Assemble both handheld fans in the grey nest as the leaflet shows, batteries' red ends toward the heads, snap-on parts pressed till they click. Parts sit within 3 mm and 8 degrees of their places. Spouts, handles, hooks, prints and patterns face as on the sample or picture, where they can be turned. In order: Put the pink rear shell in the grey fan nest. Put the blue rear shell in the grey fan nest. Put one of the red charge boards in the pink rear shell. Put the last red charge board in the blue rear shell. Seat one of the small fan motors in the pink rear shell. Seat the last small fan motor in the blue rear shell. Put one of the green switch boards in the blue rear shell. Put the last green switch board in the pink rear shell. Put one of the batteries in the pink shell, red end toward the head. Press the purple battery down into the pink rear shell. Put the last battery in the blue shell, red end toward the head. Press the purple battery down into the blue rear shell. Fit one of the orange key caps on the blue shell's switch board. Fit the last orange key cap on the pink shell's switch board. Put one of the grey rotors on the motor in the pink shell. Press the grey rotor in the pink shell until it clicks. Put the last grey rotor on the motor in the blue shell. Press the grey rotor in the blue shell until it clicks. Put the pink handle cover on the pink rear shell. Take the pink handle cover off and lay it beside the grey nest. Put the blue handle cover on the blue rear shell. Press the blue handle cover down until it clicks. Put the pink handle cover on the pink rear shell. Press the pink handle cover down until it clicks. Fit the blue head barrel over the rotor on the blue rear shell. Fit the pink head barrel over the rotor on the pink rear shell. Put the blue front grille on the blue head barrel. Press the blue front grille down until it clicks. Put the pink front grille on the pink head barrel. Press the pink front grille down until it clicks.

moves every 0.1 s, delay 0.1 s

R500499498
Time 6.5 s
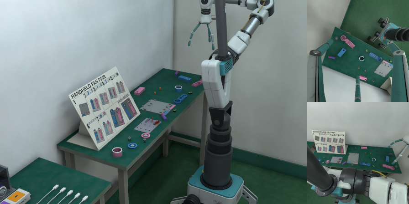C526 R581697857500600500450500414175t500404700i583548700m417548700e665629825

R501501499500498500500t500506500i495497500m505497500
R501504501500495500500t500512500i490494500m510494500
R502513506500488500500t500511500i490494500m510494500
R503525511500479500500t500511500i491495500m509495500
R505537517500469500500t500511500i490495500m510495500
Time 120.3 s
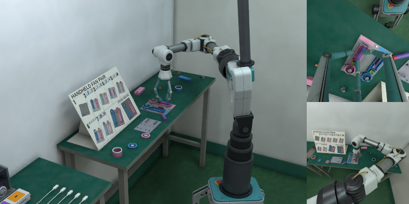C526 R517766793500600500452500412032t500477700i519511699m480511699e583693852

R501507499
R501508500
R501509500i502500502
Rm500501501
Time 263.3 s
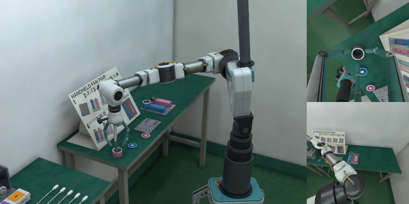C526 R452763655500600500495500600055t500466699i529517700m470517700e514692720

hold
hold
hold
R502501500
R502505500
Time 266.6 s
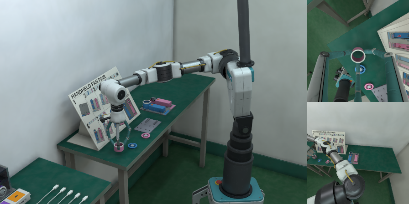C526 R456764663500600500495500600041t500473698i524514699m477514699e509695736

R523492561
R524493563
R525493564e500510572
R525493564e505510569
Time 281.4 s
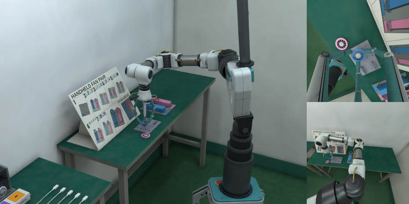C526 R487763722499600500495500600042t500473699i525514700m478514699e521702806

R509491569500497499500
R507491569500496500500
R505491570500496500500
R502491570501496500500
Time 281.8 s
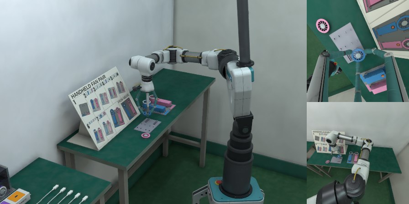C526 R489760745500600499491501600042t500473699i525514700m477514699e534700824

R500490569501495499500
R498490568501495499500
R497491564501495500500
R496495554501496500500
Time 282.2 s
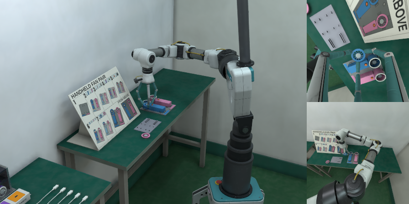C526 R489757768500600500486500599042t500473699i525514700m477514699e547697836

R496499542501497500500
R497504527
R499506514
R500506505
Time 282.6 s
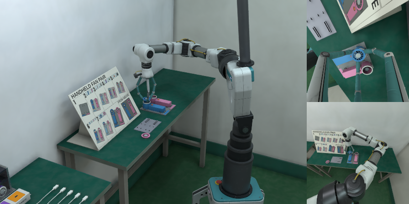C526 R488757781500600500483500599042t500473699i525514700m477514699e554697840

hold
R501502500
hold
R501500499
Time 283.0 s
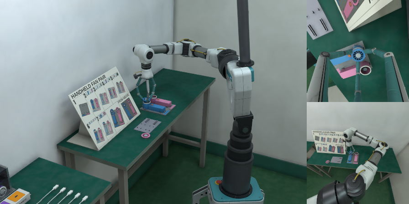C526 R488759782500600500483500599042t500473699i525514700m477514699e554697840

R501500499
hold
hold
R501499499i481489494m516489495
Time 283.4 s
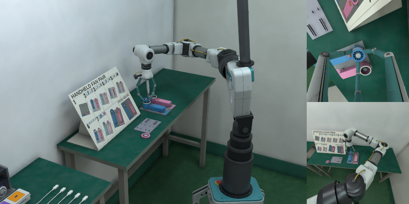C526 R488760782500600501483500599042t500473699i525514700m477514699e554697840

hold
hold
R501499499
R501500499499501501500
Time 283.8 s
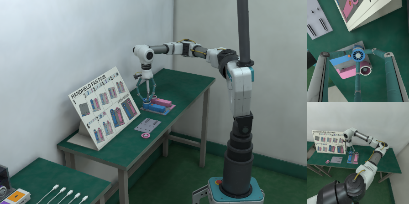C526 R488760782500600501483500599042t500473699i524515700m477513699e554697840

R501502499i483487494
R501504499
R501505499500501500500
R501506499
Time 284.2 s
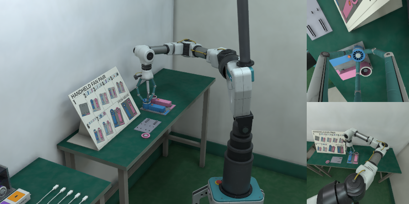C526 R488761782500600500484500599042t500473699i525514699m477513699e555698841

hold
hold
hold
Rt500510498i487491496m512492496
Rt500503499i495497499m504497499
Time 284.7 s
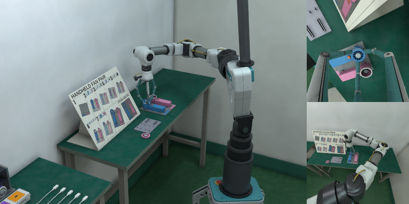C526 R488762782500600500484500599042t500473699i525514699m477513699e555698841

R501499499t500499500i501500500m499500500
Rt500499500i501501500m499501500
Rt500499500i502501500m499501500
Rt500498500i502501500m498501500
Rt500495500i503502500m495502500
Rt500496500m496502500
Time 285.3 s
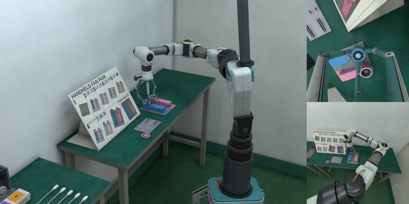C526 R488762782500600500484500599049t500470699i528516700m474515700e555698841

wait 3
R501498499
hold
R501496499
R501495499
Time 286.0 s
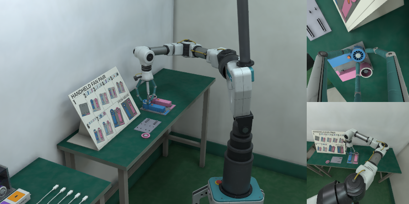C526 R488762782500600500484500599055t500466699i530517700m471517700e555698841

R501492499
R501491499
R501491499
R501492499
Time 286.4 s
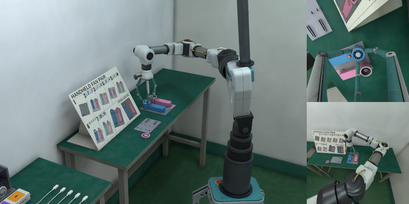C526 R488760782500600500484500599055t500466699i530517700m471517700e554697841

hold
hold
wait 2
Rt500505500i495497500m505497500
R501499499t500510500i490494500m510495500
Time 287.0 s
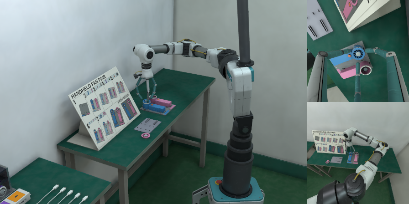C526 R488759782500600500484500599054t500467699i530517700m471516700e554697841

Rt500501500i498499499m502499499
Rt500505499i492496498m508496498
Rt500504500i496498500m503498500
R501499499t500503501i497499501
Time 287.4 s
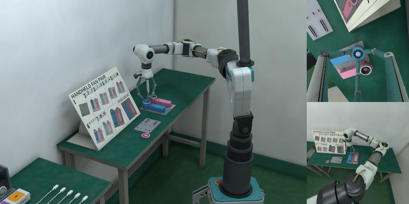C526 R488759782500600500484500599040t500472699i523513699m478513699e554697841

Rt500499501i501500501m499501501
Rt500505499i494496499m507496499
Rt500502500i500499500m501500500
Rt500504499i496498499m504498499
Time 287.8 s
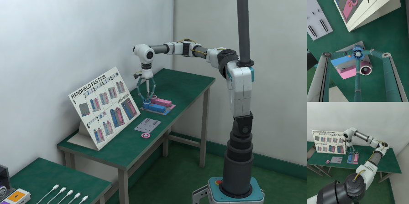C526 R488759782500600500484500599026t500479699i516509699m484509699e554697841

R500499499t500499501i503502501m497502501
hold
R500500499
hold
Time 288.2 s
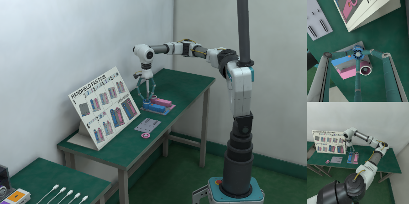C526 R488759782500600500484500599031t500478700i519511700m482511700e554697841

R500501499e501497501
R501502499
R501503499
R501504499
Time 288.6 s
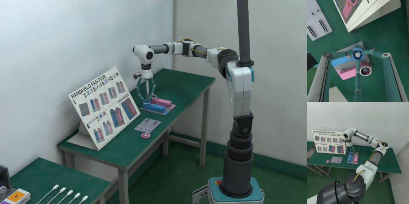C526 R488760782500600500484500599031t500478700i519511700m481511699e554696841

R501506499m499500500
R501507499
R501509499
R501511500
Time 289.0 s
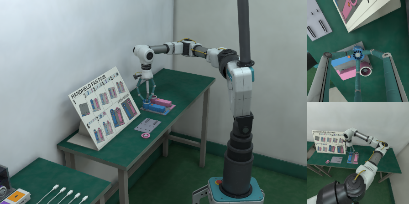C526 R487760782499600500484500599031t500478700i519511699m481511699e554697841

R501511500
R501511500t500499500
Rm499500502
hold
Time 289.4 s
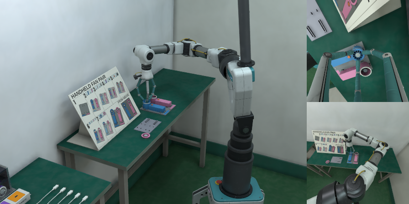C526 R488760782499600500484500599031t500478699i519511699m481511698e554697841

hold
R501505499t500498500i503501502m498501503
R501500499t500497500m497501503
R502491496
R504483491t500497500i506503502m494503502
R509483480500501500500t500493500i511506501m489506501
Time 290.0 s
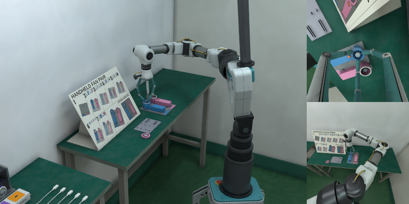C526 R488760782500600500484500599036t500475699i521512700m479512701e554696840

R514488467500502500500t500491500i508505499m491505499
R517498454500503500500m495503499
R518504444500503500500m499501499
R517506437500503500500
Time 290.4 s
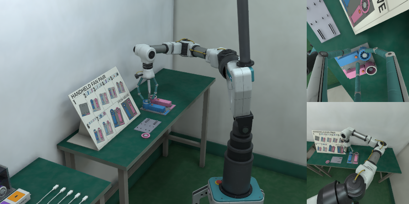C526 R491757771500600500487500599056t500466700i530517700m470517700e548697836

R515507433500504500500
R512508432500504500500
R509509431500504500500e461508461
R505509431500504500500
